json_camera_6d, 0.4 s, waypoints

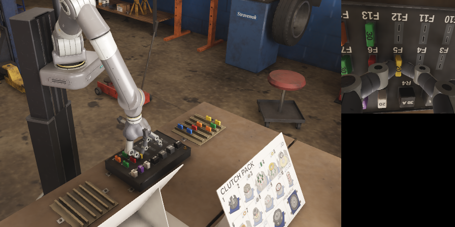R -134 167 1488, 6 81 58, 66 -47 59, 3, tips 0 -14 175, 30 96 176, 0 13 177, -30 97 176. Base. Camera 983, 2 -86 -52
{"arm": {"position": [-0.134, 0.167, 1.488], "rotation": [-0.748, -0.350, 0.564, 0.661, -0.468, 0.586], "gripper": 0.003, "thumb": [0.000, -0.014, 0.175], "index": [0.030, 0.096, 0.176], "middle": [0.000, 0.013, 0.177], "ring": [-0.030, 0.097, 0.176]}, "base": [0.000, 0.000, 0.000]}

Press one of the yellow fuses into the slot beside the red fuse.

{"arm": {"position": [-0.133, 0.159, 1.484], "rotation": [-0.748, -0.351, 0.564, 0.661, -0.468, 0.586], "gripper": 0.008, "thumb": [0.000, -0.016, 0.174], "index": [0.030, 0.096, 0.176], "middle": [0.000, 0.014, 0.177], "ring": [-0.030, 0.096, 0.176]}, "base": [0.000, 0.000, 0.000]}
